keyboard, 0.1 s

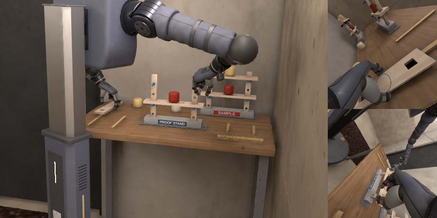R 176 372 1664, 12 86 49, -97 0 24, 11, tips 15 29 124, 15 65 125, 7 43 74, -10 40 66, -22 39 60. L -280 566 2124, 0 100 0, -97 0 23, 52, tips 15 -12 124, 24 -79 125, 7 -80 125, -9 -40 60, -21 -40 54. Base. Camera 585, 1 26 97, 100 -3 0

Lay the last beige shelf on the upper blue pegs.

R> s1 L> x15 thumb -1 0 0 ring 0 -1 -1 little 0 -1 -1
